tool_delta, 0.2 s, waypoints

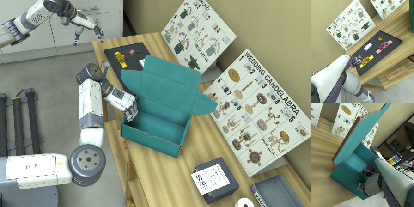R -9 819 609, 24 97 -7, 93 -25 -27, 6, tips 16 32 124, 21 54 125, 3 53 126, -12 54 121, -27 57 109. L -214 740 932, 0 100 0, -94 0 -35, 96, tips 15 12 123, 21 -106 124, 4 -106 125, -13 -107 122, -28 -104 102. Base. Camera 1718, 9 77 63, 99 -11 0

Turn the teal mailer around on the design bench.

R499500500500500500504t500497500i500503500m500503500r499503500l500504500 L500500500
